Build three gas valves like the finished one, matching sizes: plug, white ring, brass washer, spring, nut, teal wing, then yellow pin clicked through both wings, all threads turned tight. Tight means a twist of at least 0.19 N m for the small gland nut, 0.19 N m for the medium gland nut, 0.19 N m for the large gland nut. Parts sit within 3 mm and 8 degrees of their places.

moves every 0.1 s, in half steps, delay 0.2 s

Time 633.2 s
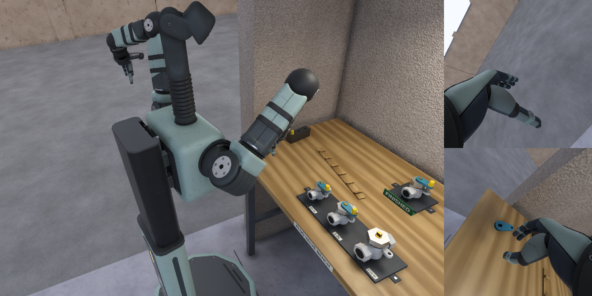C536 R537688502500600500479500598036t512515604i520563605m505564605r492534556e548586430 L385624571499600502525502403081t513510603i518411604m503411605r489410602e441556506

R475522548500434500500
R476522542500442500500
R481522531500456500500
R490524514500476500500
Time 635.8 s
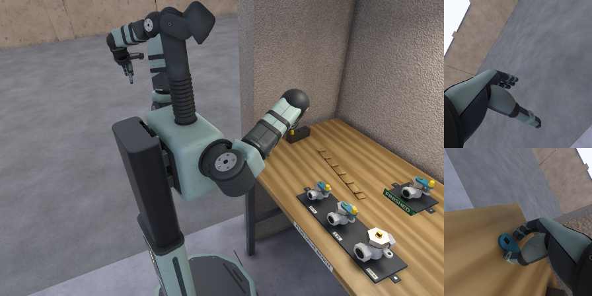C536 R532702515500600501432500574036t512515604i520563605m505564605r492534556e547606444 L385624571499600502525502403081t513510603i518411604m503411605r489410602e441556505

R501512496t500505500m500496501
Rt500505500i500496500m500496500
Rt500505500i500495500m500495500
Rt500505500i500494500m500495500
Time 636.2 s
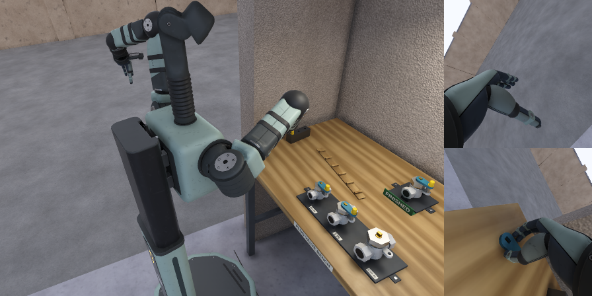C536 R532701515499600502432498574029t512519605i520561605m505560605r492534556e547607444 L385624571499600502525502403081t513510603i518411604m503411605r489410602e441556506

Rt500506500m500495500
R503512491t500501500i500493500m500501500
R503508491t500501499i500492499
R503504491i500491499
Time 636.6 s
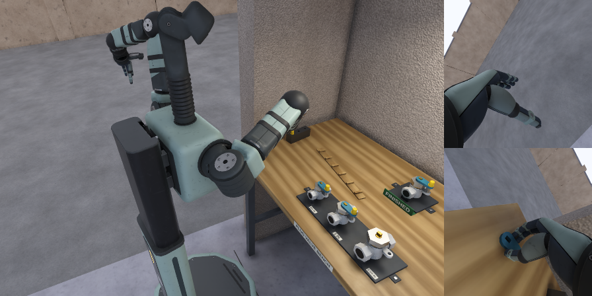C536 R532701515499600502432498574025t513520605i520560606m505556606r492534556e547607444 L385624571499600502525502403081t513510603i518411604m503411605r489410602e441556506

Rt500504499i500495499m500498500r500500499
R503502491t501510498i499495499m500496499
Rt502516497i498493498m500493498r500500497
R501502494498500498500t502518495i498490497m500493497
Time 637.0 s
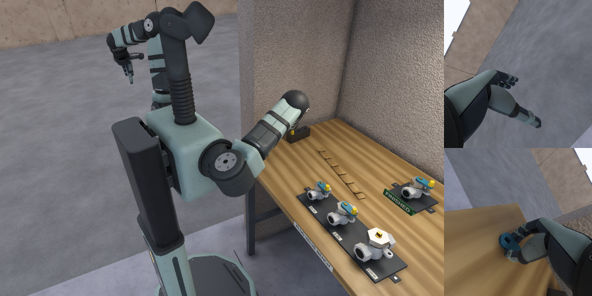C536 R532701515500600501432499574024t512520605i521558606m505556606r492534555e547606444 L385624571499600502525502403081t513510603i518411604m503411605r489410602e441556505

R501500496t502516496
R501494496r500500498
R499482496t501513497i499491498m499494498r500500498
R498470498t501511497i499493498m499495498r500500498
